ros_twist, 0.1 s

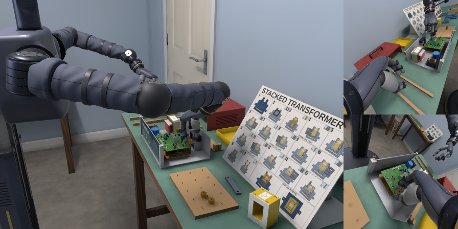R 544 -108 900, 0 0 -100, -58 82 0, 9, tips 16 33 125, 24 58 125, 6 57 125, -10 43 56, -22 42 51. L 467 298 953, -8 -39 -92, -86 49 -14, 22, tips 14 -28 124, 24 -65 125, 6 -65 125, -10 -41 66, -22 -39 60. Base. Camera 244 -1076 1397, 22 90 -37, 97 -24 -2

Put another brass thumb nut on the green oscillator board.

right_twist: {linear: {x: -0.001, y: -0.001, z: -0.007}, angular: {x: 0.00, y: 0.00, z: 0.00}}
right_gripper: {position: 0.000}
right_thumb: {thumb_x: 0.000, thumb_y: 0.000, thumb_z: 0.000}
right_index: {index_x: 0.000, index_y: 0.000, index_z: 0.000}
right_middle: {middle_x: 0.000, middle_y: 0.000, middle_z: 0.000}
right_ring: {ring_x: 0.000, ring_y: 0.000, ring_z: 0.000}
right_little: {little_x: 0.000, little_y: 0.000, little_z: 0.000}
left_twist: {linear: {x: 0.000, y: 0.000, z: 0.000}, angular: {x: 0.00, y: 0.00, z: 0.00}}
left_gripper: {position: 0.022}
left_thumb: {thumb_x: 0.000, thumb_y: 0.000, thumb_z: 0.000}
left_index: {index_x: 0.000, index_y: 0.000, index_z: 0.000}
left_middle: {middle_x: 0.000, middle_y: 0.000, middle_z: 0.000}
left_ring: {ring_x: 0.000, ring_y: 0.000, ring_z: 0.000}
left_little: {little_x: 0.000, little_y: 0.000, little_z: 0.000}
cmd_vel: {linear: {x: 0.000, y: 0.000}, angular: {z: 0.00}}
